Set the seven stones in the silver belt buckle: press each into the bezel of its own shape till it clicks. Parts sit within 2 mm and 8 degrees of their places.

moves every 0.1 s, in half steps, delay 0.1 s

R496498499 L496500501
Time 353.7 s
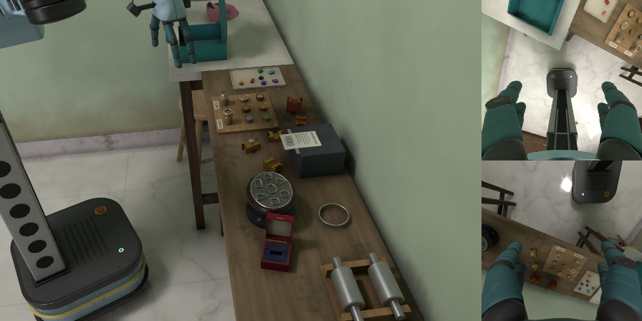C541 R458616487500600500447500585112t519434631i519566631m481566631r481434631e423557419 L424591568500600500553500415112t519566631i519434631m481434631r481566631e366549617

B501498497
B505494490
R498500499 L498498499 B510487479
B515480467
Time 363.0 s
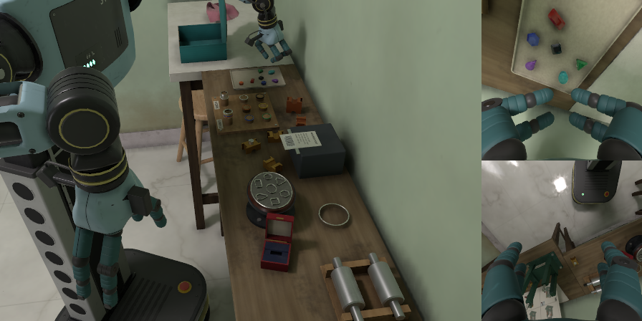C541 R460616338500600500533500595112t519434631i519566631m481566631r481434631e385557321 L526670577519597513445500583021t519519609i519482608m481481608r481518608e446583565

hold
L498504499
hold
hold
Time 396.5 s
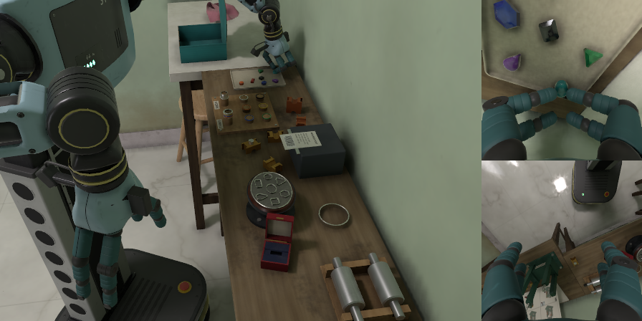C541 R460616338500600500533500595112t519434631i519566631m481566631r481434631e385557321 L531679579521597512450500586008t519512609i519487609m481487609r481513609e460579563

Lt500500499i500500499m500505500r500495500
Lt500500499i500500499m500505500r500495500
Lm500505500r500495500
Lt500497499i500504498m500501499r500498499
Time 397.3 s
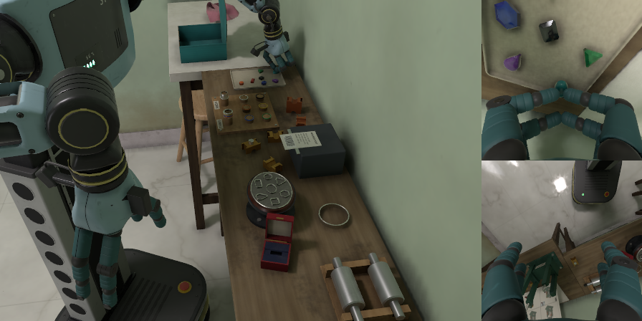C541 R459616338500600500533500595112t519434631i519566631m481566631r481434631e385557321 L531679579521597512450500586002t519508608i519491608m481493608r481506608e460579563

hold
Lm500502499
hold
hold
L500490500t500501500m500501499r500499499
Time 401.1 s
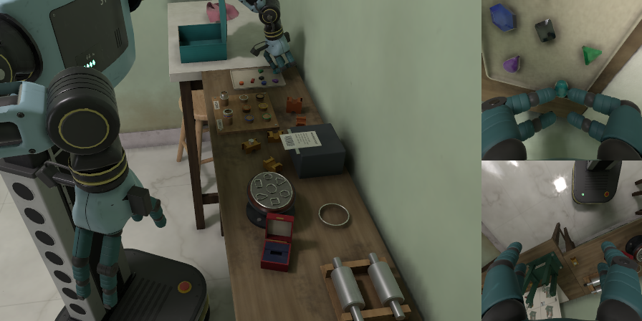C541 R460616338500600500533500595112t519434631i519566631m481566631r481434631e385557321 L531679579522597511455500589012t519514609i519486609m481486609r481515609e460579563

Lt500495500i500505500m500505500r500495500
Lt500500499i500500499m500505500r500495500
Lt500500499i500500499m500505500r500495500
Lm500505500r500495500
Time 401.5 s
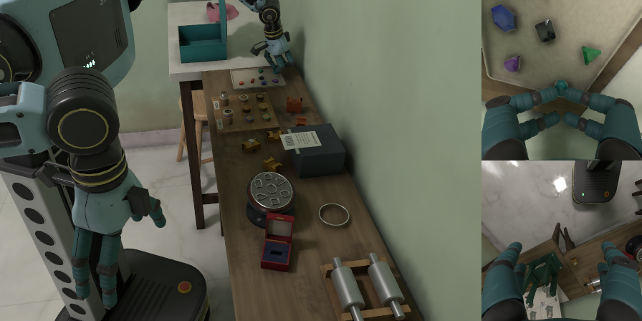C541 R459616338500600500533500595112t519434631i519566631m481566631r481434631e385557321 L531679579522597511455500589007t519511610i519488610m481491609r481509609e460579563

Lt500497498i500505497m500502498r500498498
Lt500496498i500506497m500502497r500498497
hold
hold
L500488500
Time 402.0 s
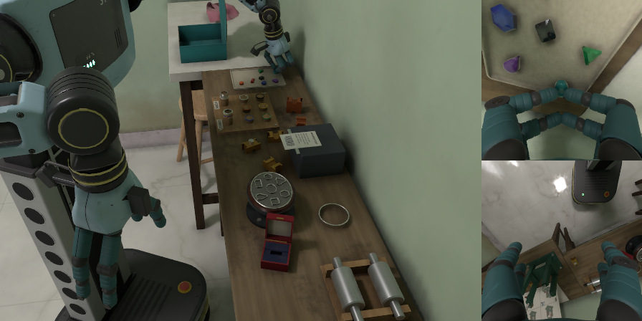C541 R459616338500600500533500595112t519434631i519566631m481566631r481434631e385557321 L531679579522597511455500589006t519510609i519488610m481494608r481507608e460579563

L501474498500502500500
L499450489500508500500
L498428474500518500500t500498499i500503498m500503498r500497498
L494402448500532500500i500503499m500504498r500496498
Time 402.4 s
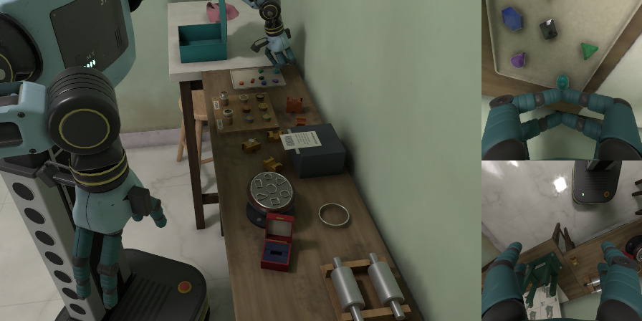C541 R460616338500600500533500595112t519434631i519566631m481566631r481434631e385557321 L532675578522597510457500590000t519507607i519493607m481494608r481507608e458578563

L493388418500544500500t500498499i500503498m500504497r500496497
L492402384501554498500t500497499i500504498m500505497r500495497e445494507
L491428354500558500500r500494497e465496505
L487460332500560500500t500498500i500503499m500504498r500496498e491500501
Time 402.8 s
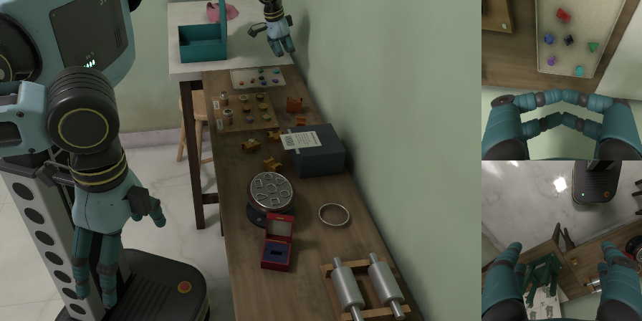C541 R459616338500600500533500595112t519434631i519566631m481566631r481434631e385557321 L531659565524597505479500598000t519506607i519494607m481494608r481506608e448576565

L487482321500558500500t500500501i500499501m500501500r500499500e513500498
L487494321498556499500e533502496
L489498366497540501500m500501499
L492498422497524501500i500501500r500499499
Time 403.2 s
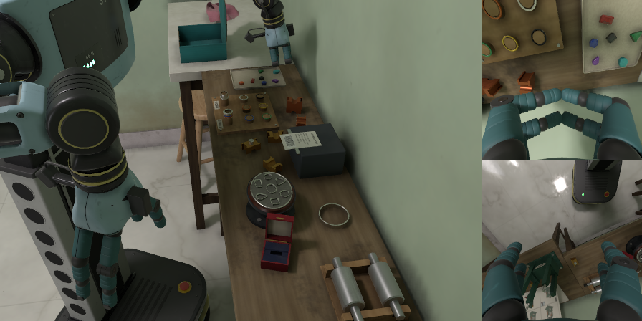C541 R460616338500600500533500595112t519434631i519566631m481566631r481434631e385557321 L530656538525597499509499600000t519506608i519492608m481494609r481506609e448576565

hold
Lt500497498i500505497m500504496r500496496
L497500497t500496497i500507495m500506495r500494495
Lt500499500i500501499m500501499r500499499
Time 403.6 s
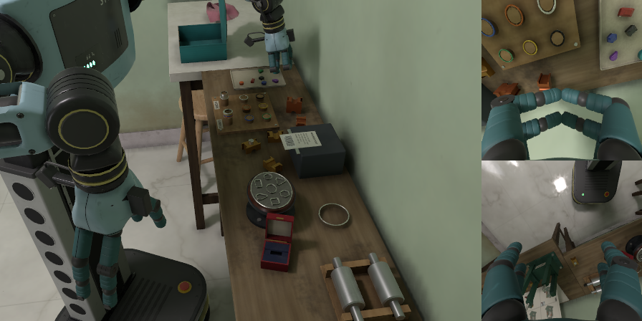C541 R459616338500600500533500595112t519434631i519566631m481566631r481434631e385557321 L529656531524597496516500599000t519506608i519493608m481494608r481506608e451576565

hold
Lt500501500
L499498515500496500500t500502500i500499500m500498500r500502500
L499498535500490500500t500508501i500493501m500492501r500508501
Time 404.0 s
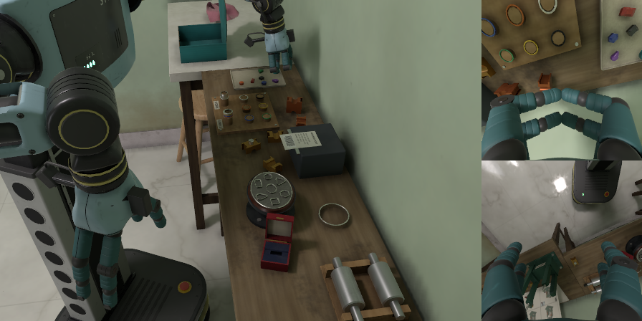C541 R460616337500600500533500595112t519434631i519566631m481566631r481434631e385557321 L529656531524597496516500599000t519506608i519493608m481493608r481507608e451576565

L502498566500480500500t500512501i500489501m500487501r500513501
L505500594500470500500t500511500i500489501m500488501r500512501
L506500616500464500500
L508500629500460500500
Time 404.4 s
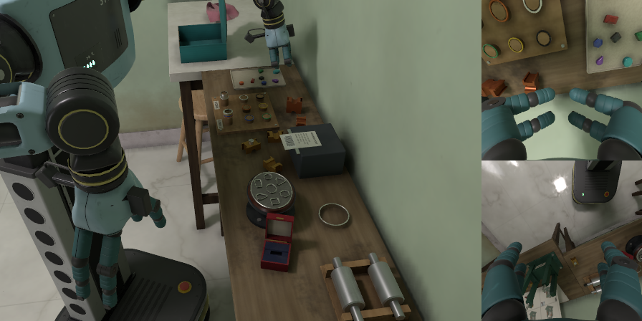C541 R459616338500600500533500595112t519434631i519566631m481566631r481434631e385557321 L530656541524597498505500600019t519518609i519483609m481482609r481518609e449576565

L507502633501458498500t500501500e487502500
L507510633501456498500e498504499
Re500500500 L506530624503454499500m500501500r500499500e511510499
L504554611502454501500
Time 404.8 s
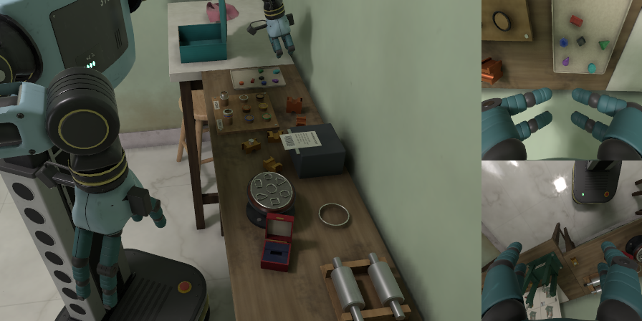C541 R460616338500600500533500595112t519434631i519566631m481566631r481434631e385558321 L531657562524597503482501598023t519519609i519481609m481480609r481520609e447576565

L503572589502456501500
L501582568503460499500
L500574544503470499500
L498560525503482499500
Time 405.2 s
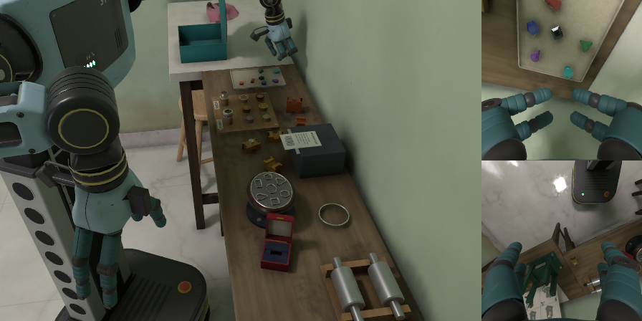C541 R460616338500600500533500595112t519434631i519566631m481566631r481434631e385558321 L532668577522597509460501592023t519519609i519481609m481481609r481519609e452577565

L498538512
hold
L497506501500498500500
hold
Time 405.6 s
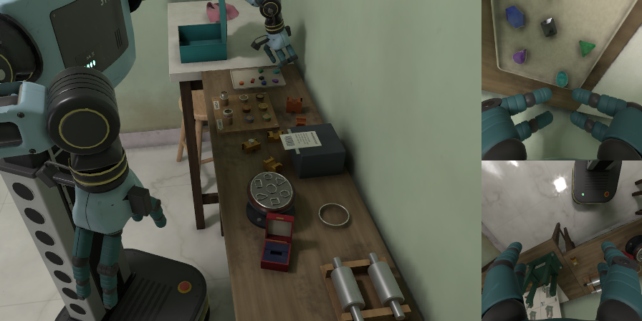C541 R460616338500600500533500595112t519434631i519566631m481566631r481434631e385558321 L532674579521597511455500589023t519519609i519481609m481481609r481519609e457578563

hold
hold
hold
L498510499
L498522499503498499500
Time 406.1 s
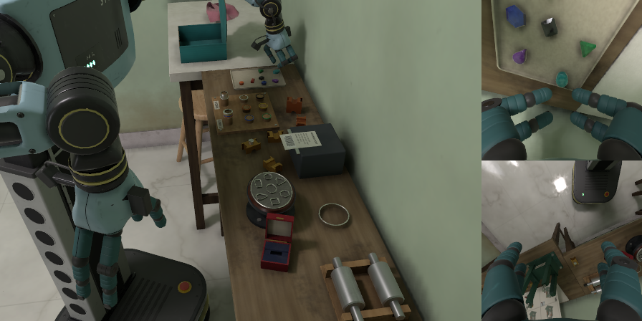C541 R460616338500600500533500595112t519434631i519566631m481566631r481434631e385558321 L532674579521597511454500589023t519519609i519481609m481481609r481519609e458578563

L497530501
L496530501
L498520499
hold
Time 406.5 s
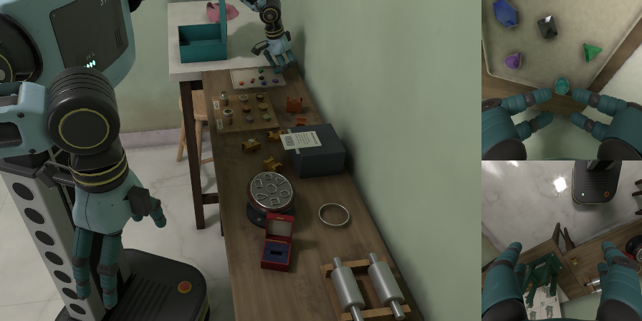C541 R460616338500600500533500595112t519434631i519566631m481566631r481434631e385558321 L532679579521597512454499589023t519519609i519481609m481481609r481519609e460579563

hold
Lt500495500i500505500m500505500r500495500
hold
Lt500495500i500505500m500505500r500495500
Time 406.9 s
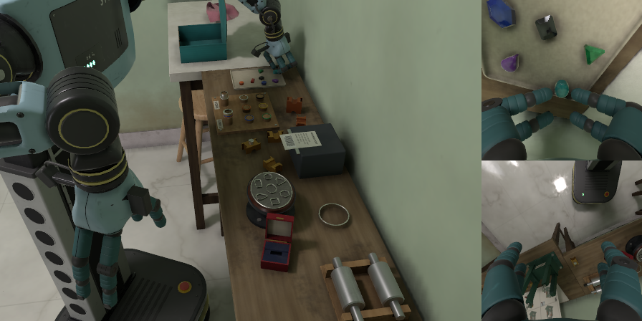C541 R460616338500600500533500595112t519434631i519566631m481566631r481434631e385558321 L532680579522597512454499589019t519517609i519482609m481482609r481518609e461579562

Lt500495500i500505500m500505500r500495500
Lt500495500i500505500m500505500r500495500
Lt500495500i500505500m500505500r500495500
Lt500501500i500500499m500505500r500495500
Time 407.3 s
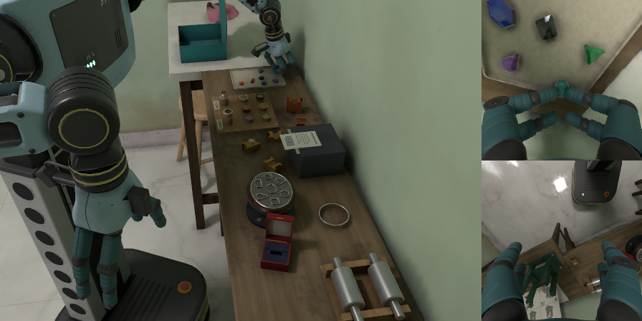C541 R460616338500600500533500595112t519434631i519566631m481566631r481434631e385558321 L532680579522597512454499589008t519512609i519487610m481488609r481512609e461579562

Li500500499m500505500r500495500
Lm500505500r500495500
Lt500498499i500502499m500501499r500499499
Lt500496498i500505497m500502497r500497497
Lm500502497r500498497
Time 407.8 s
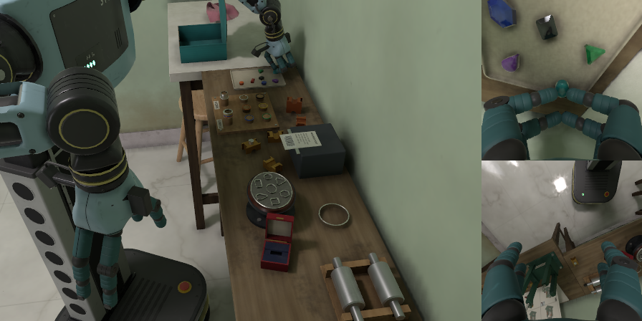C541 R460616338500600500533500595112t519434631i519566631m481566631r481434631e385558321 L532680579522597512454499589008t519512609i519488609m481493609r481507609e461579562

Lr500497497
Lt500496498i500506497m500503498
Lr500497498
Li500507496m500504497r500496497
hold
Lt500495497
hold
L498494499m500504497r500496497
L498482499i500508495
L498464493498504499500
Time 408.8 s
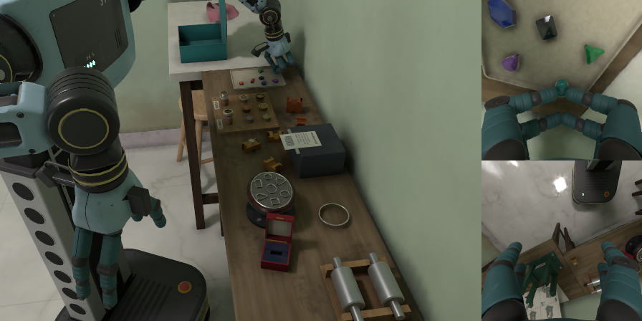C541 R460616338500600500533500595112t519434631i519566631m481566631r481434631e385558321 L532680579522597512454499589008t519512609i519488609m481494607r481506607e461579562

L497440484498512499500
L496414461498524499500
L494390435500538500500i500509494m500505497r500495497e431494513
L492392401500550500500
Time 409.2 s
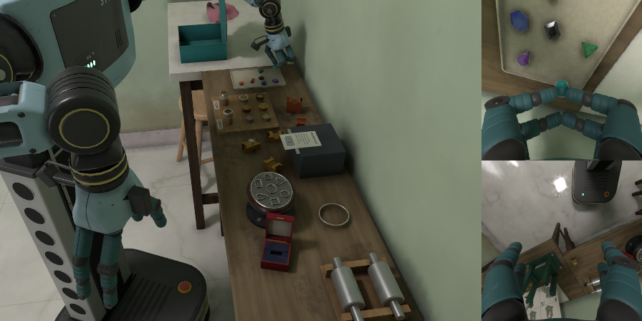C541 R460616338500600500533500595112t519434631i519566631m481566631r481434631e385558321 L532672577522597510458500591007t519512609i519488609m481494607r481506607e455577564

L491412367500558500500
L489444341500560500500
L487472326500560500500
L485488319500558500500
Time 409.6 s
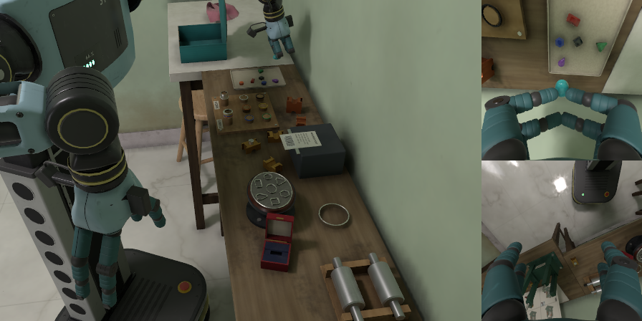C541 R459616338500600500533500595112t519434631i519566631m481566631r481434631e385557321 L531658559524597504485500599007t519512609i519488609m481494607r481506607e447576565

L484498316498558499500
L483500314497558501500
L483500314497558501500
L483500314497556501500
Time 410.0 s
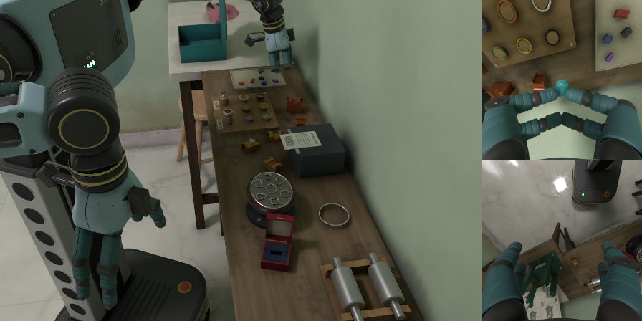C541 R460616338500600500533500595112t519434631i519566631m481566631r481434631e385557321 L529656530525597497516499599007t519512609i519488609m481494607r481506607e452575565

L483500314497556501500
L480500315498556499500
L476500315498558499500e615516445
L473500317498558499500e617512431
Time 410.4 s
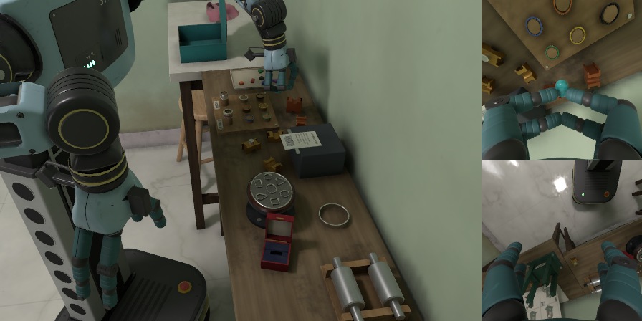C541 R460616337500600500533500595112t519434631i519566631m481566631r481434631e385557321 L527656501522597490545499589007t519512609i519488609m481494607r481506607e467577560

L472498316497558501500e620510415
L471498318497558501500e619506400
L471498318500558500500
L468500319498558499500
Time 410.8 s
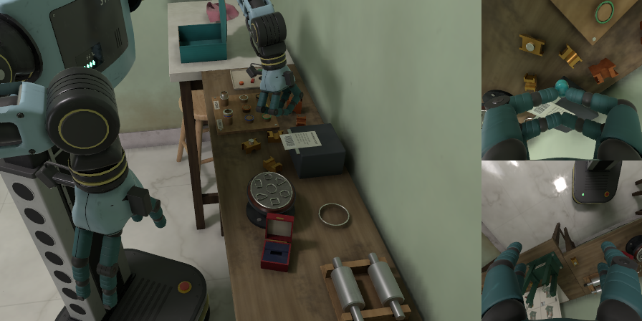C541 R460616337500600500533500595112t519434631i519566631m481566631r481434631e385557321 L523656472517597483571500571007t519512609i519488609m481494607r481506607e486579548

L471500318498558499500
L469500317497556501500
L471498318497556501500e565514340
L471498331498554499500e547510349
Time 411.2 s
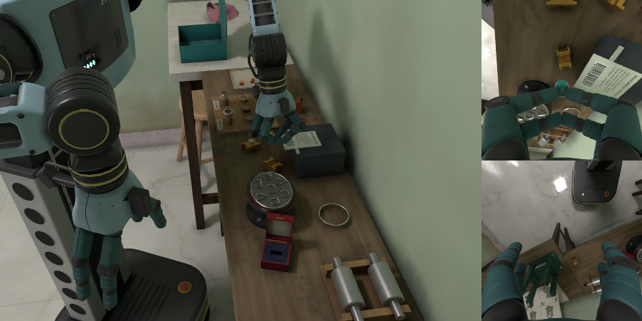C541 R460616337500600500533500595112t519434631i519566631m481566631r481434631e385557321 L519657443511597479589500545007t519512609i519488609m481494607r481506607e501582527

L474498348498548499500e531508361
L478502381498538499500
L484510419498526499500
L491512455
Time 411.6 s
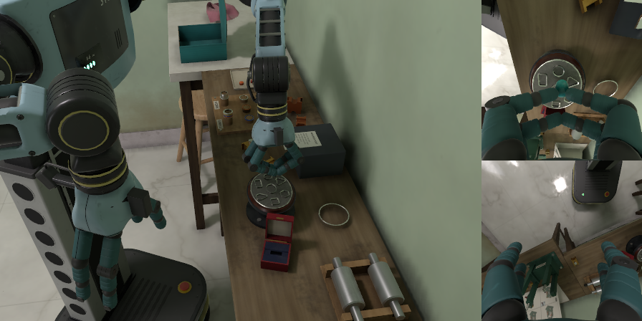C541 R460616337500600500533500595112t519434631i519566631m481566631r481434631e385557321 L515657417505597477598500520007t519512609i519488609m481494607r481506607e508583504

hold
L497504495498502499500
hold
hold
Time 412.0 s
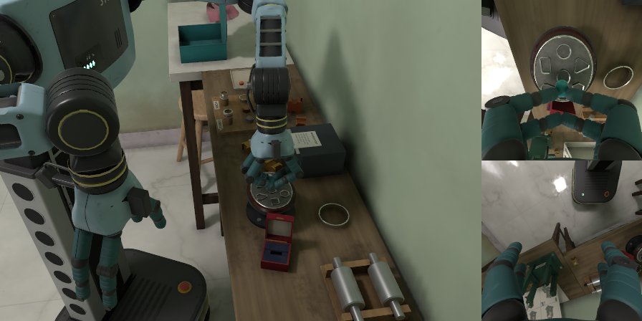C541 R460616337500600500532500595112t519434631i519566631m481566631r481434631e385557321 L514658412503597476599500513007t519512609i519488609m481494607r481506607e508584499

L499500502
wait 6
L501498504
hold
hold
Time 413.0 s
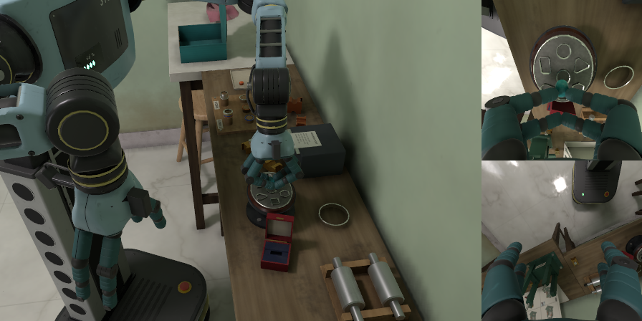C541 R460616337500600500533500595112t519434631i519566631m481566631r481434631e385558321 L514658412503597476599500513007t519512609i519488609m481494607r481506607e508585499

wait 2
L501506504
L502514507
L502518507500498500500
L502518507
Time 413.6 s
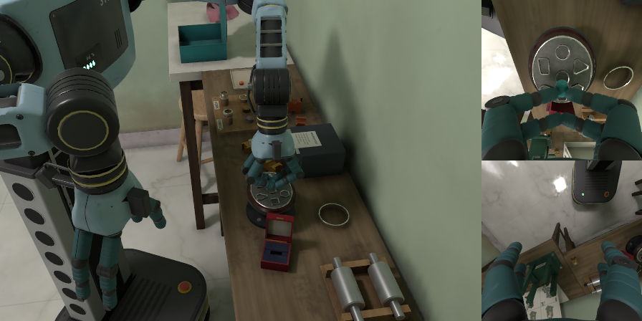C541 R460616337500600500533500595112t519434631i519566631m481566631r481434631e385558321 L514659412503597476599500513007t519512609i519488609m481494607r481506607e508585499

L501512504
hold
hold
hold
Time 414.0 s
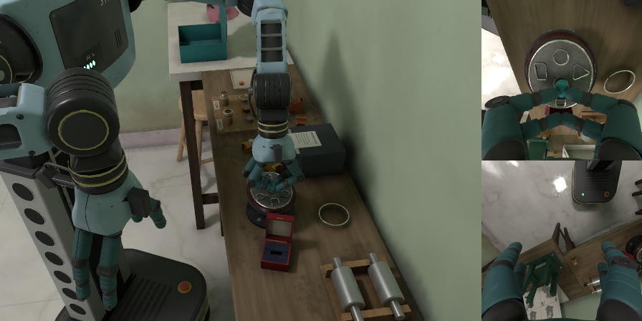C541 R460616337500600500533500595112t519434631i519566631m481566631r481434631e385558321 L515662412503597476599500514007t519512609i519488609m481494607r481506607e508586499

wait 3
L497500501
hold
L496504501
L497504501
L497506501
L499508502
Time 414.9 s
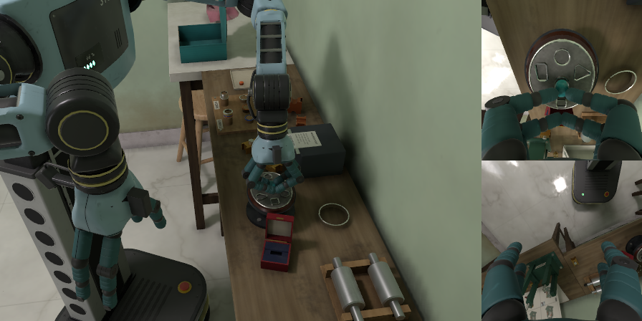C541 R460616337500600500533500595112t519434631i519566631m481566631r481434631e385558321 L514662412503597476599500514007t519512609i519488609m481494607r481506607e507586499

L499508502
L499508502
hold
hold
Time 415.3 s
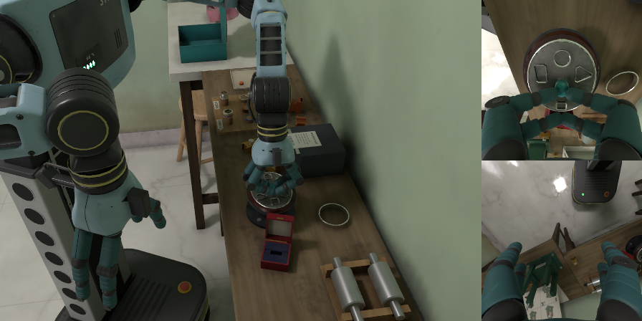C541 R459616337500600500533500595112t519434631i519566631m481566631r481434631e385558321 L514663412503597476599500514007t519512609i519488609m481494607r481506607e507587498

L499506504
L499510504
L499514504
L499518504
L499520504
L499524504
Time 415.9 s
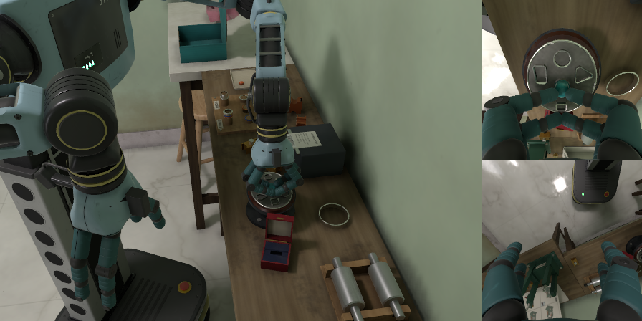C541 R459616337500600500533500595112t519434631i519566631m481566631r481434631e385557321 L514664412504597476599500514008t519512608i519488608m481494607r481506607e507587498

hold
L499520504
L499514504
L499506504
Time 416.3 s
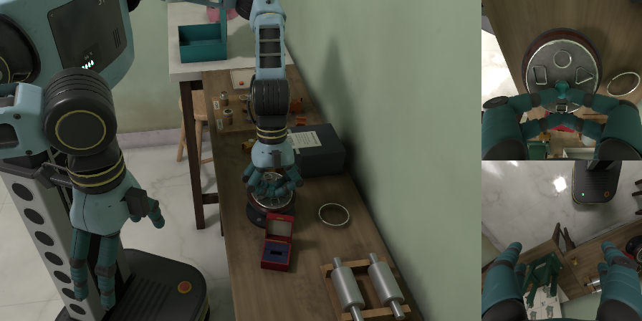C541 R459616337500600500533500595112t519434631i519566631m481566631r481434631e385557321 L514664412504597477599499514008t519512607i519488607m481494607r481506607e507588497

L499500504
L499494504
L499492504
L499492504
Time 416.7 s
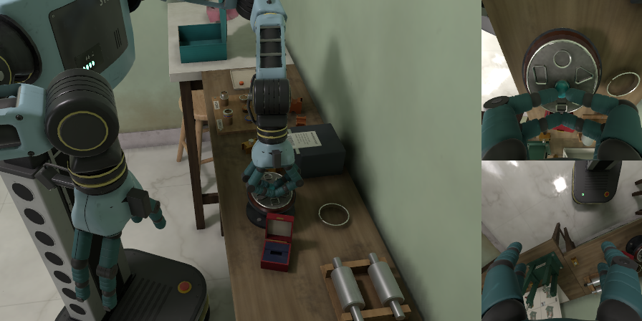C541 R459616337500600500533500595112t519434631i519566631m481566631r481434631e385557321 L514664412503597477599500514008t519512608i519488608m481494607r481506607e507588498

L499492504t500494496r500495496
hold
hold
hold
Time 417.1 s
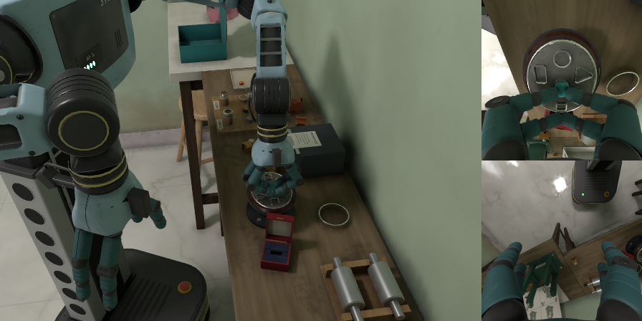C541 R460616337500600500533500595112t519434631i519566631m481566631r481434631e385558321 L514664412503597476599500514007t519512609i519488610m481494607r481506607e507587498

Lt500497498i500505496m500503498r500497498
Lt500501500i500500499m500501500r500500501
Lt500502500i500498500m500498500r500502500
Lt500505500i500495500m500496500r500504500
Lt500507500i500493500m500490500r500510500
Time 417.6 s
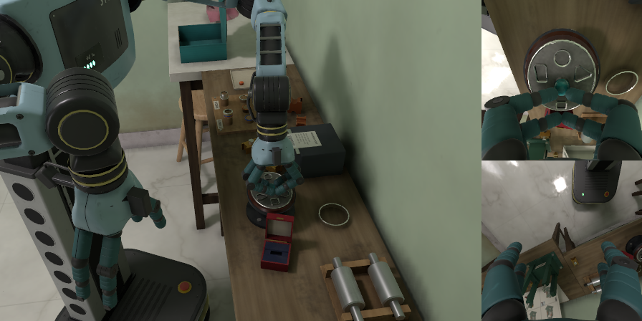C541 R459616337500600500532500595112t519434631i519566631m481566631r481434631e385557321 L514663412504597476599500514009t519513609i519487609m481493608r481507608e507587499

Lt500505500i500495500m500490501
Lr500508501
hold
hold
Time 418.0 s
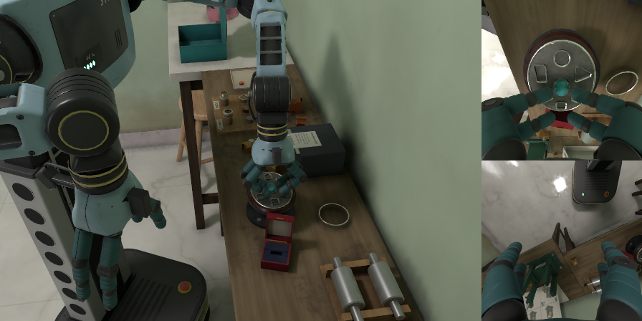C541 R460616337500600500533500595112t519434631i519566631m481566631r481434631e385558321 L514663412503597476599500514020t519518609i519482610m481483609r481516609e507587499

hold
L499478504
L498460512m500499500r500501500
L503454549498504499500
L507466595500510500500
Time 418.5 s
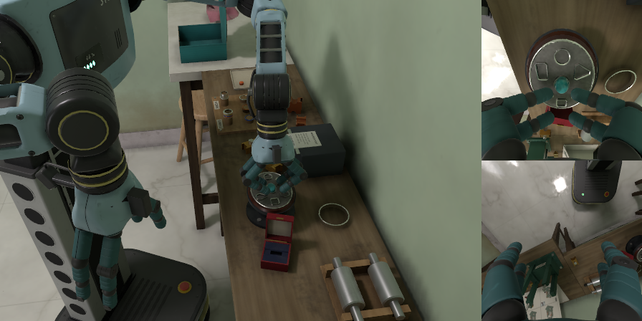C541 R460616337500600500533500595112t519434631i519566631m481566631r481434631e385558321 L514661412504597476599500514021t519518609i519482610m481482609r481518609e508586499

L512480637500514500500e480478626
L514490662499516502500e464476648
L516496676499516502500e447482651
L517500680501516503500e433482648
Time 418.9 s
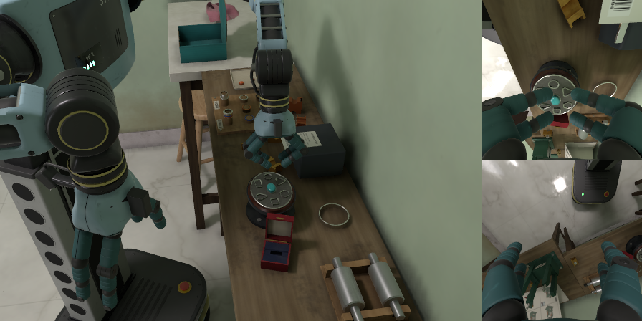C541 R460616337500600500533500595112t519434631i519566631m481566631r481434631e385557321 L516656430503597475600499508021t519518609i519482610m481482609r481518609e505582517

L516500682502516501500
L515502681502516501500
L510500682502516501500
L508500683502518501500
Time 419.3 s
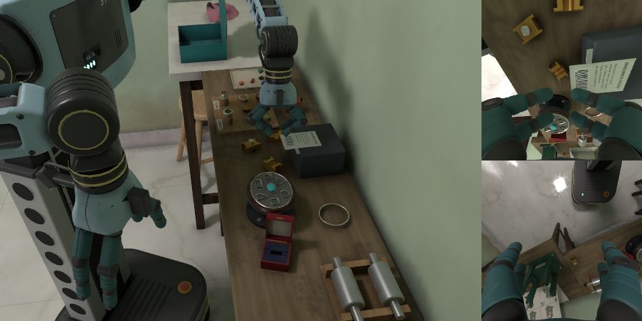C541 R460616337500600500533500595112t519434631i519566631m481566631r481434631e385558321 L519656458500597475600500499021t519518609i519482610m481482609r481518609e493580540

L503502684502518501500
L497502682502518501500
L489500682502516501500
L483500682502516501500
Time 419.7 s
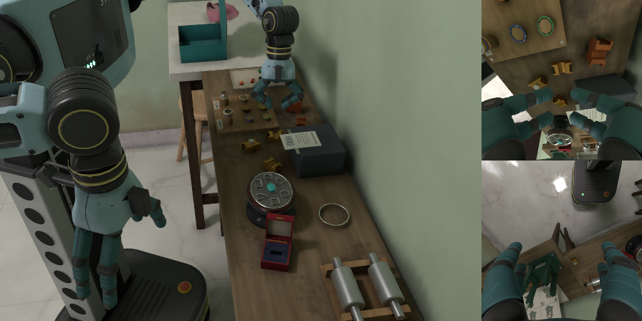C541 R460616338500600500533500595112t519434631i519566631m481566631r481434631e385558321 L520656486498597475599500490021t519518609i519482610m481482609r481518609e475578556

L481500681502516501500
L478502682502516501500e402492529
L478502682502516501500e415496521
Re501502498 L479506680502518501500e430500515
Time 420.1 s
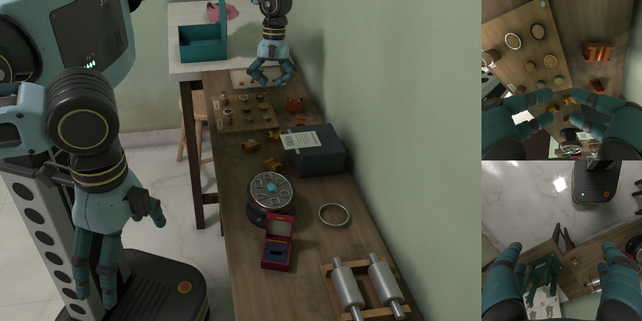C541 R459616338500600500533500595112t519434631i519566631m481566631r481434631e385558321 L518656514496597475598500481021t519518609i519482610m481482609r481518609e458576563

L480528670502518501500
L483554654500518500500
L488578622502516501500
L492586588502512501500
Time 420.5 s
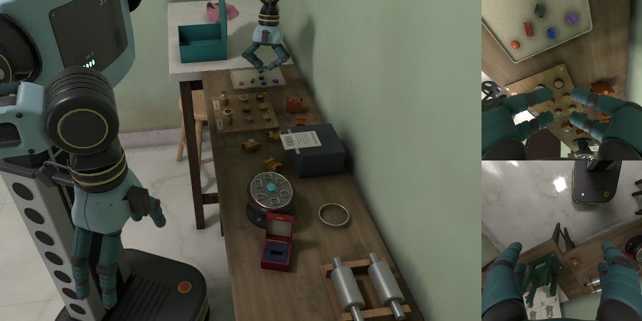C541 R459616338500600500533500595112t519434631i519566631m481566631r481434631e385558321 L515660541493597476596500472021t519518609i519482610m481482609r481518609e449576565

L495578553503508499500
L496562530
L498536514
L496518505503502499500
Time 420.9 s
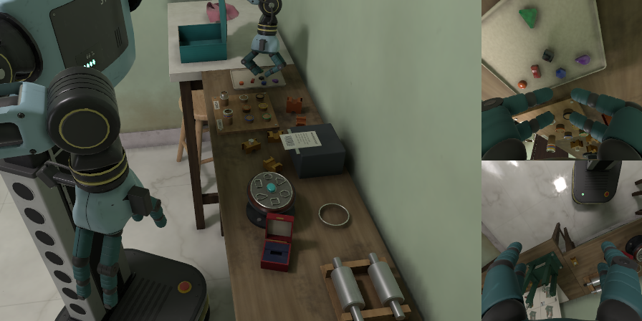C541 R460616338500600500533500595112t519434631i519566631m481566631r481434631e385558321 L514672552491597476594500467021t519518609i519482610m481482609r481518609e455577564

hold
hold
hold
hold
